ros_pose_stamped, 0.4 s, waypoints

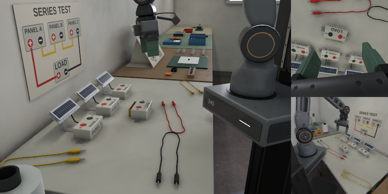R 350 -199 251, -7 7 -100, 14 99 6, 89. Base. Camera 677 650 427, -32 -88 -36, -94 35 -1
pose: {position: {x: 0.3496, y: -0.1995, z: 0.2506}, orientation: {x: -0.069, y: -0.996, z: -0.031, w: 0.039}}
gripper: {position: 0.0888}
base: {forward: 0.0000, left: 0.0000, turn_left: 0.000}

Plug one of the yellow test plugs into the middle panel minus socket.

pose: {position: {x: 0.2626, y: -0.2467, z: 0.1943}, orientation: {x: -0.301, y: -0.927, z: -0.142, w: 0.175}}
gripper: {position: 0.0308}
base: {forward: -0.0005, left: 0.0000, turn_left: -0.001}
